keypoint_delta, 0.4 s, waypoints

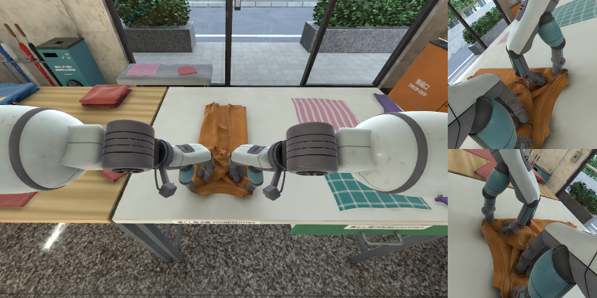R 61 453 280, 0 100 1, -67 -1 74, 26, tips 21 35 153, 30 81 154, 6 81 154. L -76 452 282, 0 100 0, -67 0 -74, 26, tips 21 -35 153, 30 -81 155, 6 -81 154. Base. Head 0 48. Camera 1276, 0 74 67, 100 0 0

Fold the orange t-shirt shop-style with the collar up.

R500503500494499507506500494t500505500i500495501m500495500 L500503500507500508493500492t500494500i500506500m500505501 B500500500
